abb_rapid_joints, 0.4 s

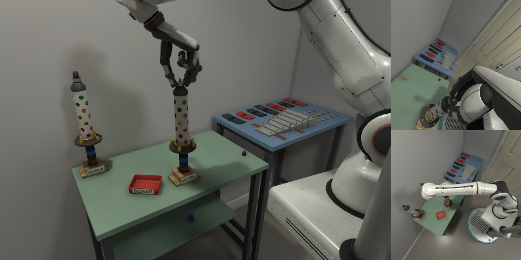R joints -40 34 63 -81 137 76, 578 279 1118, 1 -2 -100, 0 -100 2, 22, tips 21 42 176, 34 88 178, 8 83 177, -15 61 80, -31 59 72. Torso joints 526. Base. Camera -230 553 1330, 84 -34 -42, -38 -93 0
MoveAbsJ [-40.1,34.1,62.6,-81.5,136.7,75.6], vmax, fine, tool0;
g_MoveTo 22.1;
Set_thumb [20.8,42.2,176.5];
Set_index [34.4,87.8,178.4];
Set_middle [8.5,83.5,177.1];
Set_ring [-14.6,60.6,79.5];
Set_little [-31.2,59.3,72.2];
Set_torso [525.6];
Set_base [0.0,0.0,0.0];

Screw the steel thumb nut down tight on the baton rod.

MoveAbsJ [-42.1,20.7,82.5,-70.0,103.4,73.7], vmax, fine, tool0;
g_MoveTo 30.5;
Set_thumb [21.0,38.1,176.5];
Set_index [34.4,92.1,178.4];
Set_middle [8.5,88.1,177.2];
Set_ring [-14.9,60.8,79.5];
Set_little [-30.4,58.9,72.5];
Set_base [-0.1,0.0,0.0];
